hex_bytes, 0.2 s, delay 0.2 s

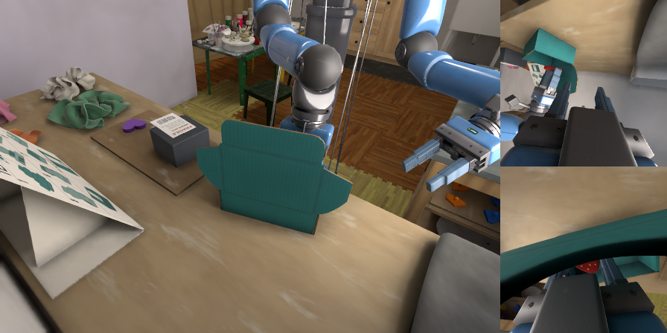R 102 400 442, -8 98 -19, -92 0 39, 57. L 323 348 402, -81 50 -30, 35 0 -94, 48. Base. Camera 1286, 1 64 77, 100 -1 0

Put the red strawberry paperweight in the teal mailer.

7FD7F79498008008007498008008008008008007CD800800800
